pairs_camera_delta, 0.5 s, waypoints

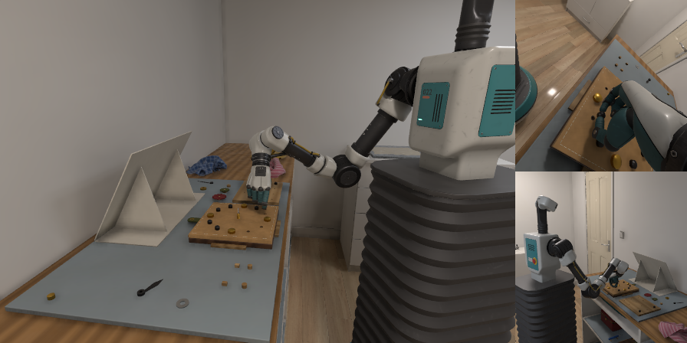R 22 120 920, 0 96 28, -8 28 -96, 4, tips 17 33 106, 18 58 108, 6 45 63, -10 42 56, -22 42 51. Base. Camera 434, 0 -96 -28

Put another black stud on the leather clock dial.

position x=+0 y=+6 z=+2 rotation rx=+0.0 ry=+0.0 rz=+0.1 grip=-4 thumb thumb_x=+0 thumb_y=+4 thumb_z=-2 index index_x=+1 index_y=-7 index_z=-4 middle middle_x=+0 middle_y=+0 middle_z=+0 ring ring_x=-1 ring_y=+0 ring_z=+1 little little_x=+1 little_y=+0 little_z=+0 | base forward=+0 left=+0 turn_left=+0.0
